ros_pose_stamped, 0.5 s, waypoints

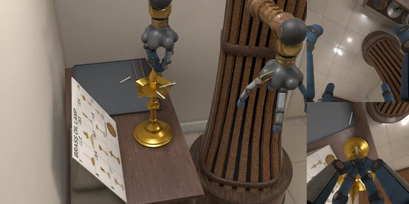R 363 -425 295, -1 0 -100, 73 68 -1, 0, tips 0 -8 180, 9 -1 179, 0 10 180, -10 2 180. L 534 -13 289, 0 0 -100, 0 -100 0, 195, tips 0 110 179, 110 0 179, 0 -110 179, -110 0 179. Base. Camera 1589 -261 1134, -76 -12 -63, -15 99 0
right_pose: {position: {x: 0.3631, y: -0.4255, z: 0.2946}, orientation: {x: -0.399, y: -0.917, z: 0.002, w: 0.002}}
right_gripper: {position: 0.0000}
right_thumb: {thumb_x: 0.0000, thumb_y: -0.0083, thumb_z: 0.1796}
right_index: {index_x: 0.0093, index_y: -0.0007, index_z: 0.1795}
right_middle: {middle_x: -0.0002, middle_y: 0.0105, middle_z: 0.1799}
right_ring: {ring_x: -0.0099, ring_y: 0.0019, ring_z: 0.1801}
left_pose: {position: {x: 0.5342, y: -0.0126, z: 0.2890}, orientation: {x: -1.000, y: 0.000, z: 0.001, w: 0.001}}
left_gripper: {position: 0.1954}
left_thumb: {thumb_x: 0.0000, thumb_y: 0.1097, thumb_z: 0.1789}
left_index: {index_x: 0.1098, index_y: 0.0000, index_z: 0.1788}
left_middle: {middle_x: 0.0000, middle_y: -0.1098, middle_z: 0.1788}
left_ring: {ring_x: -0.1098, ring_y: 0.0000, ring_z: 0.1788}
base: {forward: 0.0000, left: 0.0000, turn_left: 0.000}

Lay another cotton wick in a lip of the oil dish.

right_pose: {position: {x: 0.3899, y: -0.4396, z: 0.2778}, orientation: {x: -0.398, y: -0.918, z: 0.000, w: -0.003}}
right_thumb: {thumb_x: 0.0000, thumb_y: 0.0036, thumb_z: 0.1728}
right_index: {index_x: -0.0076, index_y: 0.0003, index_z: 0.1693}
right_middle: {middle_x: 0.0003, middle_y: -0.0075, middle_z: 0.1690}
right_ring: {ring_x: 0.0075, ring_y: 0.0003, ring_z: 0.1696}
left_pose: {position: {x: 0.5329, y: -0.0127, z: 0.2895}, orientation: {x: -1.000, y: 0.000, z: 0.000, w: 0.001}}
base: {forward: 0.0000, left: 0.0001, turn_left: 0.000}
